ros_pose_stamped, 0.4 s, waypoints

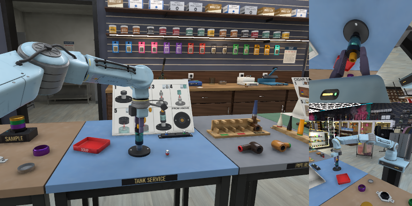R 656 -339 102, 0 1 -100, -96 -28 -1, 32. Camera -24 -281 348, 97 -16 -20, -16 -99 1
pose: {position: {x: 0.6563, y: -0.3387, z: 0.1023}, orientation: {x: -0.800, y: 0.601, z: 0.001, w: 0.004}}
gripper: {position: 0.0318}

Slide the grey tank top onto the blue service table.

pose: {position: {x: 0.6644, y: -0.3476, z: 0.1024}, orientation: {x: -0.966, y: 0.259, z: 0.001, w: 0.006}}
gripper: {position: 0.0260}
